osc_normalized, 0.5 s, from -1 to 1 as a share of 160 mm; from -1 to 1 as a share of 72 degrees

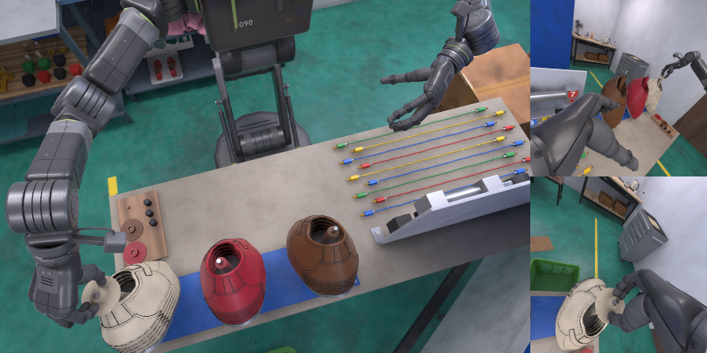R 639 -458 386, 0 0 -100, 87 -50 0, 30, tips 15 24 125, 24 70 126, 7 69 125, -10 40 62, -21 40 57. L 392 217 378, -19 -83 -53, -96 26 -7, 96, tips 16 12 123, 21 -102 125, 3 -106 126, -13 -107 122, -27 -102 104. Base. Camera 745 -155 993, -37 8 -92, 26 97 -2

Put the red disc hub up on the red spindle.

[0.002, -0.001, 0.092, 0.000, 0.000, 0.000, 0.29, -0.006, -0.010, 0.000, 0.003, 0.011, -0.002, 0.000, 0.022, 0.006, 0.001, 0.009, 0.020, -0.003, -0.002, 0.006, 0.000, 0.000, 0.000, 0.000, 0.000, 0.000, -1.00, 0.000, 0.000, 0.000, 0.000, 0.000, 0.000, 0.000, 0.000, 0.000, 0.000, 0.000, 0.000, 0.000, 0.000, 0.000, 0.000, 0.000, 0.000]
